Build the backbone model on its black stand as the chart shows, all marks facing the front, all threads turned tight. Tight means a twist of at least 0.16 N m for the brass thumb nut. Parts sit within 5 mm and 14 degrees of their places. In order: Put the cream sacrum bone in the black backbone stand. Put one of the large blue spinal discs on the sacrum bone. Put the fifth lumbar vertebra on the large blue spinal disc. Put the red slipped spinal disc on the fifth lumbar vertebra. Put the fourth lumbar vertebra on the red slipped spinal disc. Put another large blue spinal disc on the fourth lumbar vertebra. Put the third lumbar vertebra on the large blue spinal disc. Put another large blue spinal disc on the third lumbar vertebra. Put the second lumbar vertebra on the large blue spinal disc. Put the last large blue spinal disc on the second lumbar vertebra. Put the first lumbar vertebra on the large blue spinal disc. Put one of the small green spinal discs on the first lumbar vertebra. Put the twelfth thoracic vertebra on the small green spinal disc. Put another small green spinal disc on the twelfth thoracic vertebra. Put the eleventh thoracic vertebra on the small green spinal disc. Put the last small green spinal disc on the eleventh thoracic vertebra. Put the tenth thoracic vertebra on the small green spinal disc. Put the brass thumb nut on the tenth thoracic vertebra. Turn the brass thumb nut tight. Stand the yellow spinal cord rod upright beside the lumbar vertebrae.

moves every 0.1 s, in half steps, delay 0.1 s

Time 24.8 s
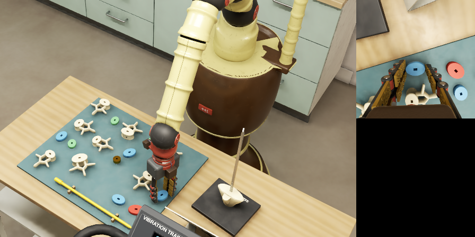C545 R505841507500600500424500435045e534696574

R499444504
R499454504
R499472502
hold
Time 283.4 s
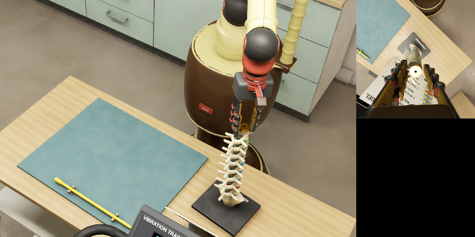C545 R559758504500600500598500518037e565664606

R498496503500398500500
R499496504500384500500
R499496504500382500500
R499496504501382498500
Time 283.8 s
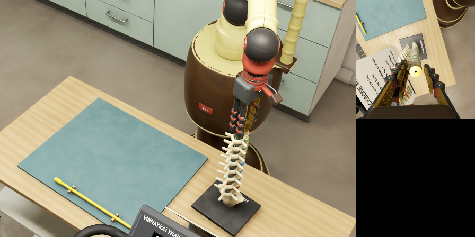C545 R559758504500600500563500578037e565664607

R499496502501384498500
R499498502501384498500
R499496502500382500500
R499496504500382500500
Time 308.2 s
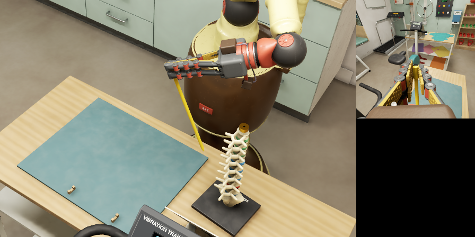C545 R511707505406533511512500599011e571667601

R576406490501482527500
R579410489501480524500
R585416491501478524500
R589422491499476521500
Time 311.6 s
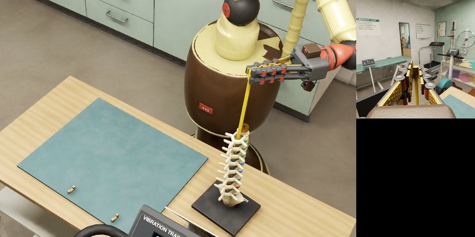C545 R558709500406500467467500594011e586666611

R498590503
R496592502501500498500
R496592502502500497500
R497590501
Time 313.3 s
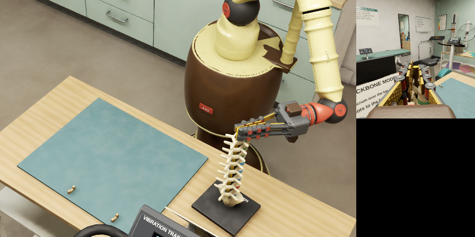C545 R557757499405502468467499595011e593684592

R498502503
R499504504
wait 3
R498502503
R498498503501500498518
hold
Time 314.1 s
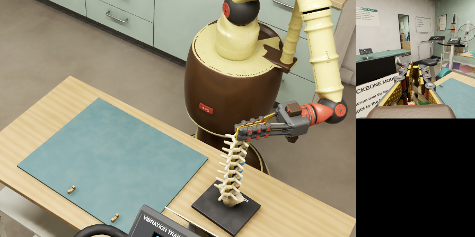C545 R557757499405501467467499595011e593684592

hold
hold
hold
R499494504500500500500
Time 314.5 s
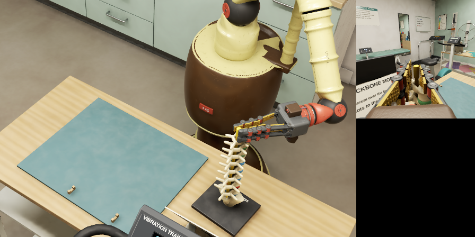C545 R557757498405502467467499595027e593684592

hold
hold
R502496504
R512494508499500502500
R526492512496500502500
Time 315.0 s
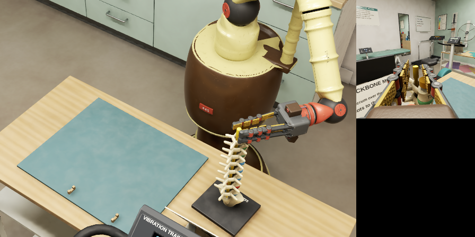C545 R557757499405502467467499595029e593683592

R543490518497500501500
R552488522500500493530
R554484523505500482500
R548482522509500472500
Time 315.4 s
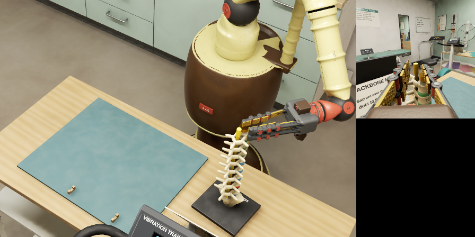C545 R565756501406502467467500594029e597683594

R543484518513502465500
R540484516513502461500
R540484516513500461500
R541484517513500461500
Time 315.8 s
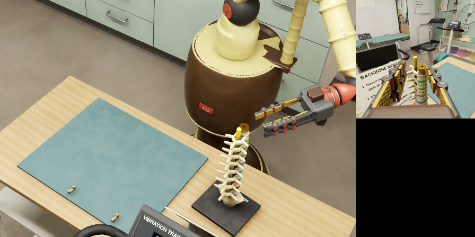C545 R574753505409525469468500595049e596676602

R540484519513502461500
R540484516513502458500
R540482516513500458500
R538482518513500461500
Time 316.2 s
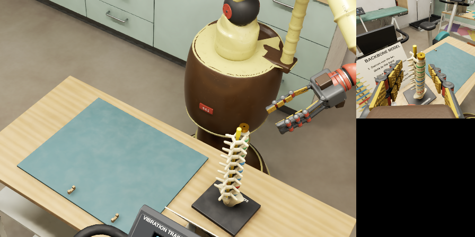C545 R584750508421555473467500595059e592668611

R536484518512502463500
R535486516511502464500
R526488512510500473500
R516492508506500483500
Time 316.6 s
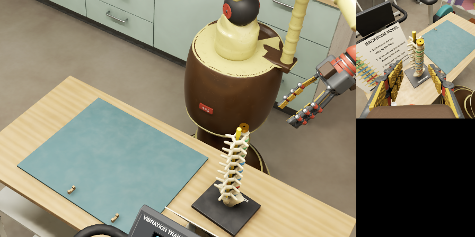C545 R591748510436573478468500595059e589665614

hold
R502496504
hold
hold
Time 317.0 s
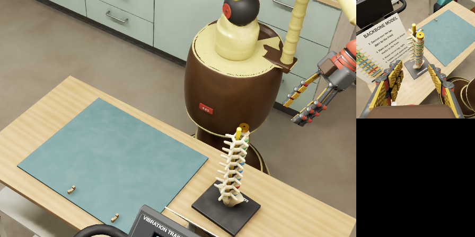C545 R593747511441579480468500595059e588664615

hold
hold
hold
hold
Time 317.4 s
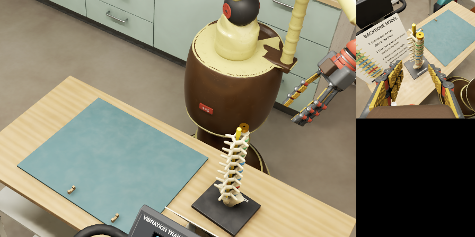C545 R593747511441578480468500595059e588664615

hold
hold
hold
hold
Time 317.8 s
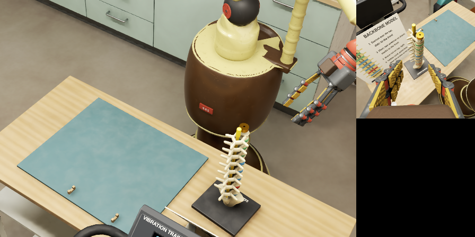C545 R593747511441578480468500595059e588664615

done
